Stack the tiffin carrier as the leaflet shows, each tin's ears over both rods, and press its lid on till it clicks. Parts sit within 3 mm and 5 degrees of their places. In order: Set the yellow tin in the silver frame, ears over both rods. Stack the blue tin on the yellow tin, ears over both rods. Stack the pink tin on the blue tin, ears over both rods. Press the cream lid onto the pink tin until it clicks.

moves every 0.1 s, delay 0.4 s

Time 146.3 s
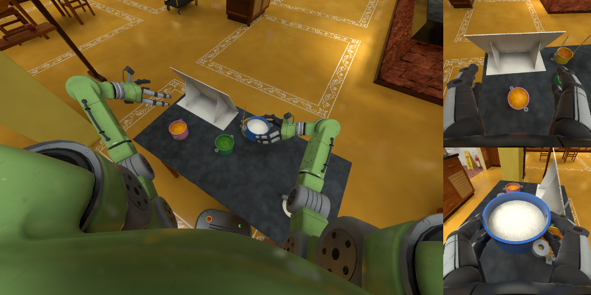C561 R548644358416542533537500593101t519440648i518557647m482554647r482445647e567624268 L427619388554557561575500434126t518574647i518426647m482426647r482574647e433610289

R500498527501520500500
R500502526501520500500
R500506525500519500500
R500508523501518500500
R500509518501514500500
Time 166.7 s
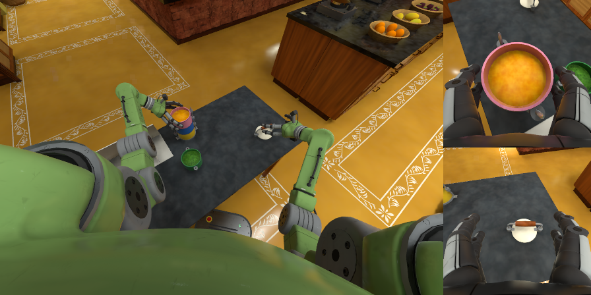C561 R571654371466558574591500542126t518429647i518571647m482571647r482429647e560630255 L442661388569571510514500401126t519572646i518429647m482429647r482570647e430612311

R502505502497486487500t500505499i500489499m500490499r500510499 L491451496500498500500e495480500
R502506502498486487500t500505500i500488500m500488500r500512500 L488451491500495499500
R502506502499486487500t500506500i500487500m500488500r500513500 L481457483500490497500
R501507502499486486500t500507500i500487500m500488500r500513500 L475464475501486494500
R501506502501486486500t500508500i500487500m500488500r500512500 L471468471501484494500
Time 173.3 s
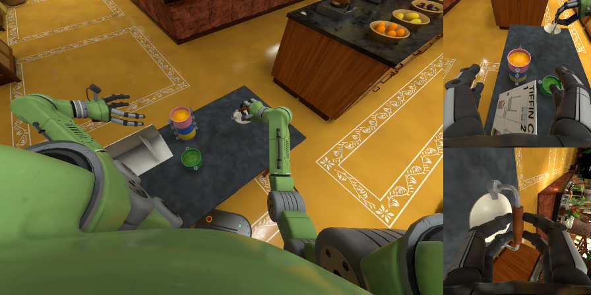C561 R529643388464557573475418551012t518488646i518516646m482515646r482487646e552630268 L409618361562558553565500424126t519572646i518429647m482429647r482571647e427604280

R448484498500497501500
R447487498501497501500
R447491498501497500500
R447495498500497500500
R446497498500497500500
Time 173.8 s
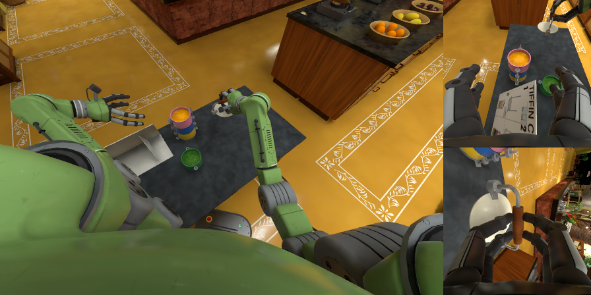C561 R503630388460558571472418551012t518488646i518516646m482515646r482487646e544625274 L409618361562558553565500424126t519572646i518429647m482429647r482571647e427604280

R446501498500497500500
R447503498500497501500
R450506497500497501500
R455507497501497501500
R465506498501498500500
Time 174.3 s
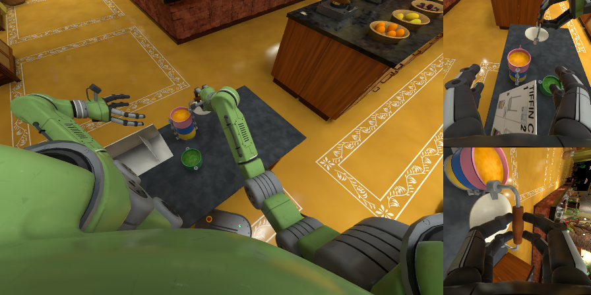C561 R474627388457558569470418549012t518488646i518516646m482515646r482487646e532619279 L409618361562558553565500424126t519572646i518429647m482429647r482571647e427604280

R476504498
R489502498
R498500498500499501500
hold
hold
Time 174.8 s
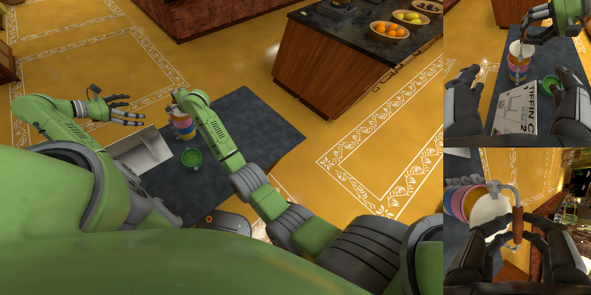C561 R451630387454557567468418548012t518488646i518516646m482515646r482487646e521614283 L409618361562558553565500424126t519572646i518429647m482429647r482571647e427604280

hold
hold
R501504498501499499500
R502509498501498498500t500534479
R502511498501498498500
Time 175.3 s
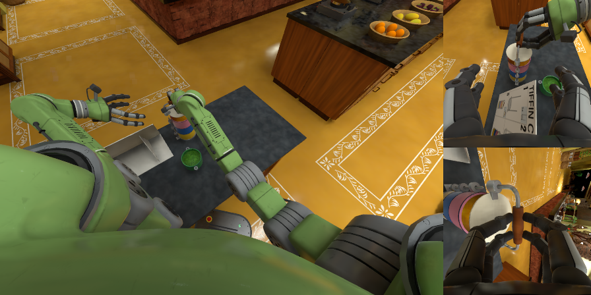C561 R446631387453557567468418547012t518488646i518516646m482515646r482487646e519614284 L409618361562558553565500424126t519572646i518429647m482429647r482571647e427604280

R502510498
R501509498500499500500
R501508498
R501508499
R501508498
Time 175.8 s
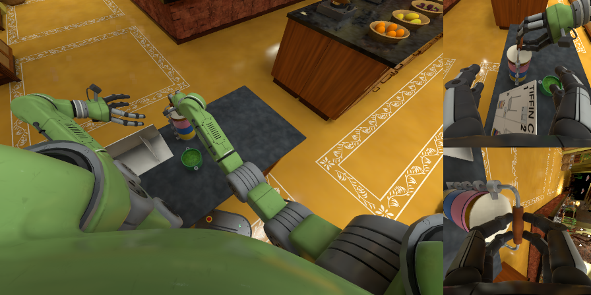C561 R446635387453558567465418546012t518488646i518516646m482515646r482487646e520615284 L409618361562558553565500424126t519572646i518429647m482429647r482571647e427604280

R501504499
R501501498
hold
hold
R501504498
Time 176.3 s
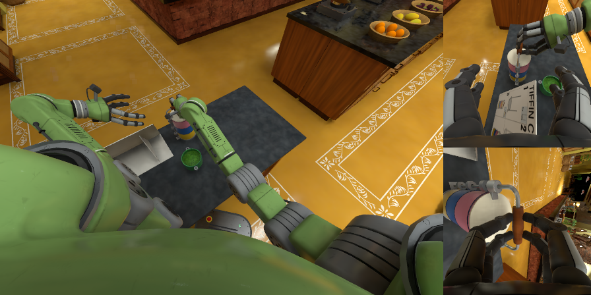C561 R446639387452558566465418546012t518488646i518516646m482515646r482487646e520616283 L409618361562558553565500424126t519572646i518429647m482429647r482571647e427604280

R501507498
R501510498
R501512499
R501512499
hold
hold
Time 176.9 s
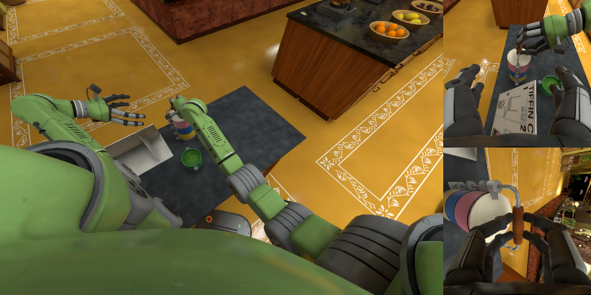C561 R446640387452557567465418545012t518488646i518516646m482515646r482487645e520617283 L409618361562558553565500424126t519572646i518429647m482429647r482571647e427604281

R501516498
R501518498
R501518498t500534478m500453466r500543468
hold
hold
R501511499
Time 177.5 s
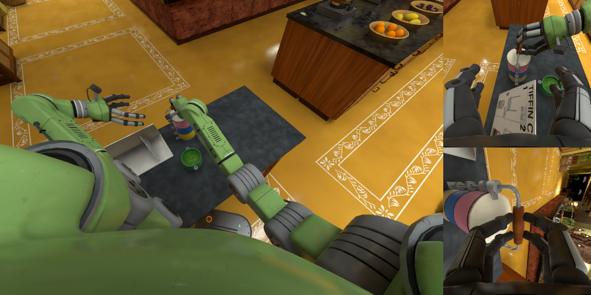C561 R446640388451556567466417544012t518489646i518517646m482516646r482488645e520617284 L409618361562558553565500424126t519572646i518429647m482429647r482571647e427604281

R501505498
R501499499
R501495498
R501494498
hold
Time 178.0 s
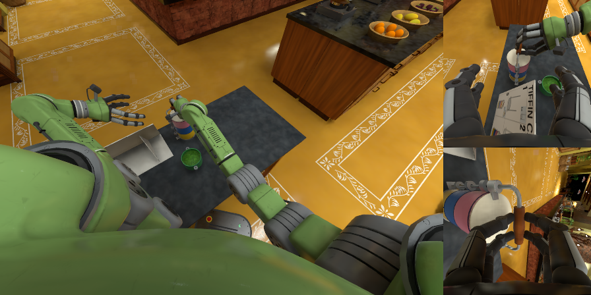C561 R446640388451556567466417544012t518490646i518518646m482517646r482489645e520617284 L409618361562558553565500424126t519572646i518429647m482429647r482571647e426604282

hold
Rt500518491i500473488m500473488r500525487
R500496498t500501500i500499500m500499500r500501500
Rt500499500i500501500m500501500r500500499
R501498498t500500499i500502500m500502500r500500499
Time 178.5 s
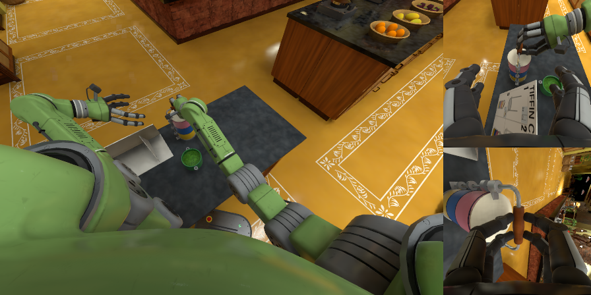C561 R446640387452558566465418546012t519489646i518517646m482516646r482488645e521616283 L409618361562558553565500424126t519572646i518429647m482429647r482571647e427604280

Rt500500499i500502500m500502500r500501499
Rt500500499i500503500m500503500r500500499
Rt500491499i500508500m500508500r500493500
R501500499t500485499i500512500m500512500r500486500
Rt500487500i500508500m500508500
Rt500494500i500503500r500493500
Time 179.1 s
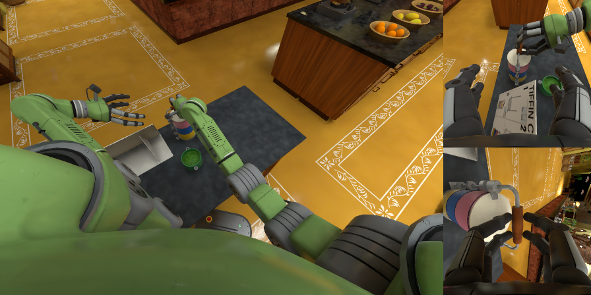C561 R446639387452558566465418546018t519485647i518519646m482518646r482484646e520616283 L409618361562558553565500424126t519572646i518429647m482429647r482571647e427604280

Rt500500501r500499500
R501499498
hold
hold
R501499499
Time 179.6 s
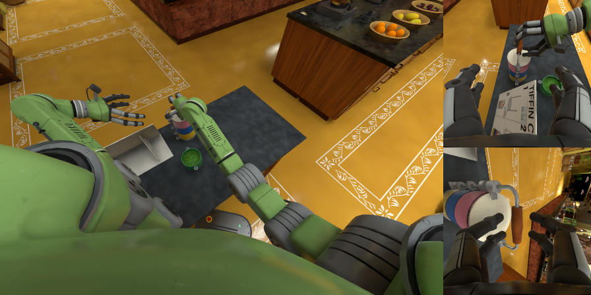C561 R446639387452558566465418546043t519470646i518529647m482528647r482471646e520616283 L409618361562558553565500424126t519572646i518429647m482429647r482571647e427604280

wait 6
R507492491
R512484483
R518475475
R523469469
R525466466
R524468467
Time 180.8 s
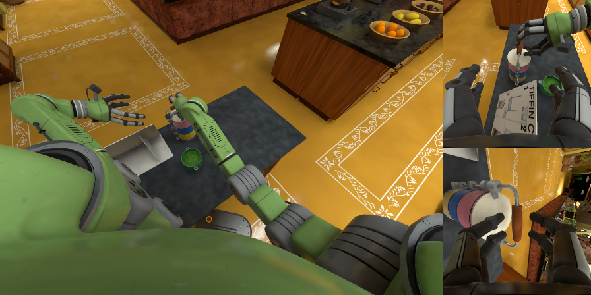C561 R448637385452558566465418546042t519471647i518529647m482529647r482471646e521617282 L409618361562558553565500424126t519572646i518429647m482429647r482571647e427604280

R519474474
R513482482
R507490491
hold
R501499498
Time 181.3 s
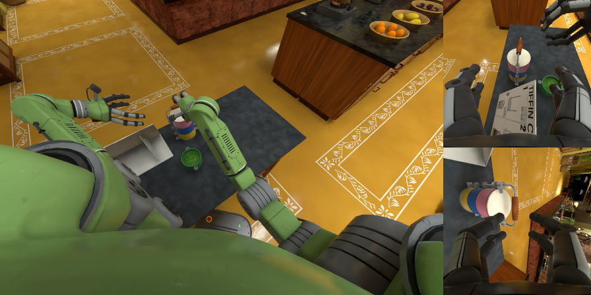C561 R459622370452557566465418545042t519471647i518529647m482529647r482471646e528620272 L409618361562558553565500424126t519572646i518429647m482429647r482571647e427604281

hold
R501499498
hold
hold
hold
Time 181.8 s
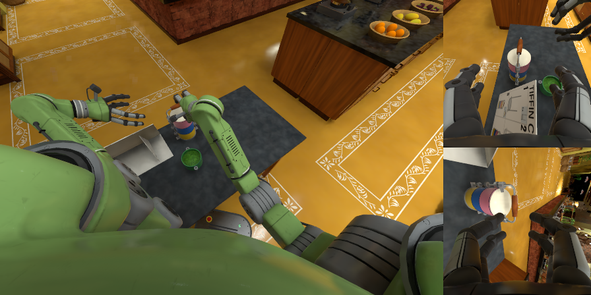C561 R461619367452558566465418546042t519471647i518529647m482529647r482471646e530620270 L409618361562558553565500424126t519572646i518429647m482429647r482571647e427604280

hold
hold
hold
hold
hold
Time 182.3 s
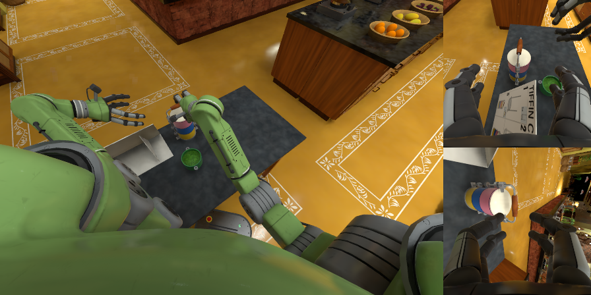C561 R461619367452558566465418546042t519471647i518529647m482529647r482471646e530620270 L409618361562558553565500424126t519572646i518429647m482429647r482571647e427604281

hold
hold
hold
hold
hold
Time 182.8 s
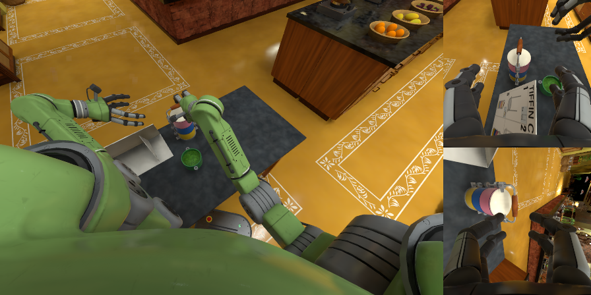C561 R461619367452558566465418546042t519471647i518529647m482529647r482471646e530620270 L409618361562558553565500424126t519572646i518429647m482429647r482571647e427604280

done
